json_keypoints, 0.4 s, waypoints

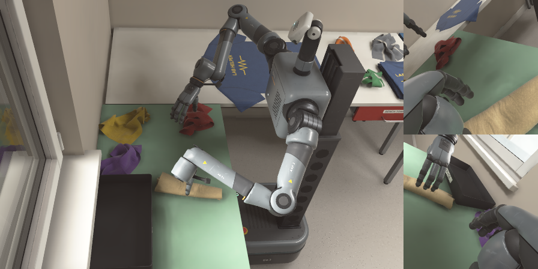R 474 -79 924, 9 11 -99, 66 74 14, 96, tips 17 -13 122, 29 106 123, 6 107 124, -18 107 121. L 476 228 843, 1 0 -100, 22 98 0, 88, tips 17 5 124, 28 -99 125, 6 -99 125, -17 -99 121. Base. Camera 612 1204 2133, -11 -69 -72, -99 8 8
{"right": {"points": [463.8, -92.4, 1042.8, 435.8, -122.2, 915.9, 512.3, -36.5, 932.0], "thumb": [17.1, -12.8, 121.9], "index": [29.1, 106.1, 123.3], "middle": [5.6, 107.1, 124.5], "ring": [-18.0, 107.3, 121.0]}, "left": {"points": [475.7, 228.0, 962.8, 488.3, 280.5, 842.8, 464.5, 175.5, 842.7], "thumb": [16.5, 5.4, 123.6], "index": [28.3, -98.6, 124.9], "middle": [5.6, -99.1, 124.6], "ring": [-17.3, -99.0, 121.3]}, "base": [0.0, 0.0, 0.000]}

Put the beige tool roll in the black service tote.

{"right": {"points": [463.8, -92.3, 1042.8, 435.9, -122.1, 915.9, 512.4, -36.4, 932.0], "thumb": [16.8, -12.7, 122.4], "index": [29.0, 106.0, 123.3], "middle": [5.6, 106.7, 124.5], "ring": [-17.9, 107.6, 120.7]}, "left": {"points": [475.2, 228.7, 937.0, 488.3, 281.2, 817.1, 463.5, 176.1, 816.9], "thumb": [16.7, 5.3, 123.7], "index": [28.1, -98.7, 124.8], "middle": [5.6, -99.3, 124.6], "ring": [-17.6, -98.4, 121.2]}}
